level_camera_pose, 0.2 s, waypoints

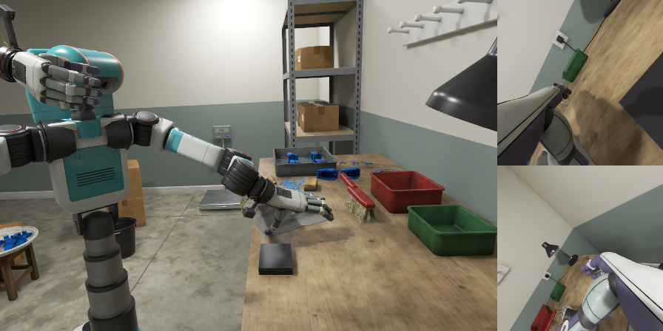R -294 -31 647, 87 20 45, 38 30 -87, 93, tips 15 -10 122, 21 103 119, 4 105 123, -13 105 119, -28 101 98. L 117 374 804, 25 92 29, -97 23 10, 93, tips 14 37 105, 21 -131 99, 4 -132 103, -12 -132 99, -32 -124 77. Camera 391, -1 24 97, 100 5 0
R427492412587520545538530413093t500500500i500500500m500500500r500500500l500500500 L529594451525592529403523510093t500500500i500500500m500500500r500500500l500500500

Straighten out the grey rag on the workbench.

L529593451525592529403523510093t503500499
